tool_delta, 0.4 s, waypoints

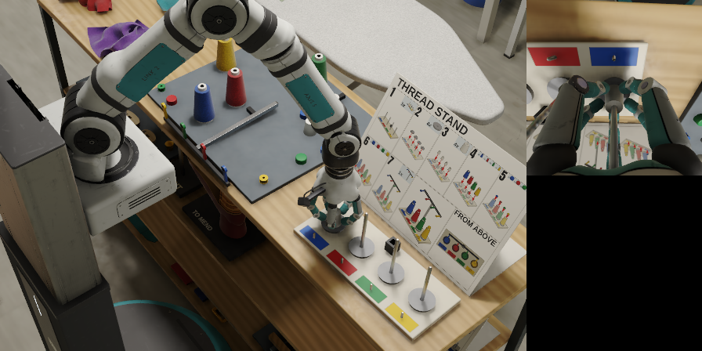R 155 1371 1130, 0 100 0, 25 0 97, 34, tips 0 -25 146, 24 -7 146, 14 20 146, -15 20 146, -24 -8 146. Base. Camera 2259, 0 74 67, 100 0 0

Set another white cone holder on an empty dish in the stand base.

R500500492500500500507t500496501i503499500m502503500r498504501l497499500 B500500500
